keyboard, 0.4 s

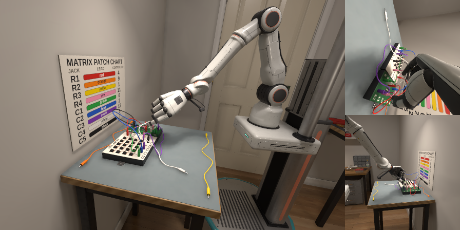R -63 309 744, -70 67 26, -35 -1 -94, 56, tips 24 11 176, 21 114 178, 9 62 105, -14 58 91, -31 56 84. Base. Camera 413, 3 34 94, 100 -9 0

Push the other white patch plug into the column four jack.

> d30 r23 s11 k3 l8 x9 thumb 0 13 1 ring 0 -1 3
